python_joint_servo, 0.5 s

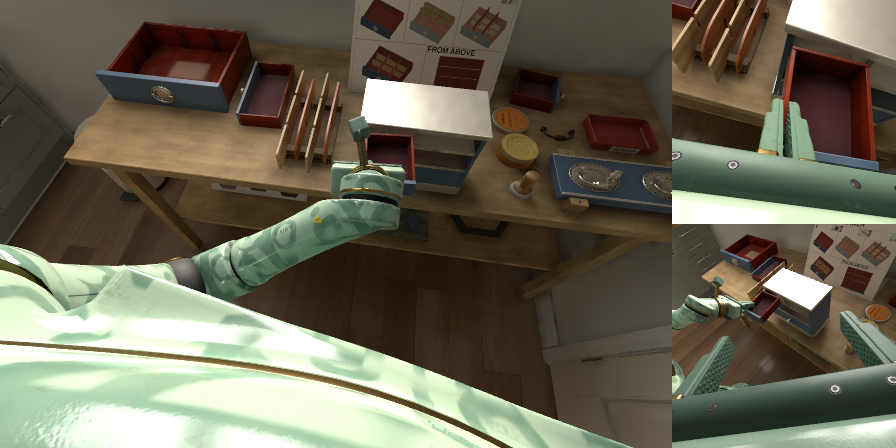R joints 19 59 25 118 -100 99 -57, 414 -323 484, 48 76 -45, 85 -53 1, 110. L joints 22 8 -49 112 9 -112 -86, 481 87 189, 76 19 -63, 24 -97 0, 4. Torso joints 373. Base. Head 19 62. Camera 115 20 650, 45 15 -88, 32 -95 0
right.servo_j([0.327, 1.022, 0.441, 2.065, -1.754, 1.726, -0.992])
right.gripper.move(0.110)
left.servo_j([0.384, 0.145, -0.847, 1.955, 0.162, -1.951, -1.501])
left.gripper.move(0.004)
torso.move(0.373)
base.move(0.000, 0.000, 0.000)
head.move(0.327, 1.080)

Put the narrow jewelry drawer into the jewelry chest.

right.servo_j([0.325, 1.022, 0.443, 2.065, -1.754, 1.727, -0.992])
left.servo_j([0.400, 0.094, -0.835, 1.885, 0.128, -1.968, -1.461])
left.gripper.move(0.000)
